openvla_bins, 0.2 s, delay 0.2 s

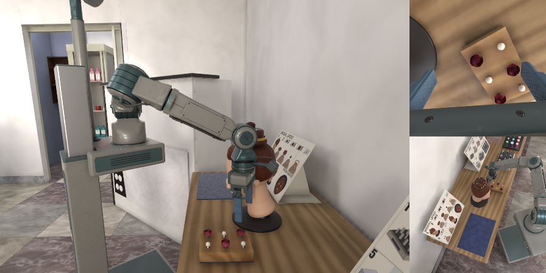R 121 218 702, 5 98 17, -41 18 -89, 110. Camera 1183, -2 -98 -18

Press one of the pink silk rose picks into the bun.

128 129 128 128 128 128 255
